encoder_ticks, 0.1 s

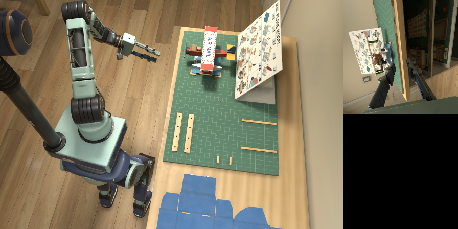R joints -24 55 -6 100 -65 68 53, 531 -92 914, 12 -90 -42, -21 39 -89, 36. Torso joints 377. Base. Camera -475 -480 2176, 48 14 -87, 27 -96 -1
1779,2669,1978,3187,1307,2827,2651,36,377,0,0,2048

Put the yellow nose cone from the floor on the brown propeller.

1844,2580,2085,3238,1385,2741,2532,36,376,0,0,2048
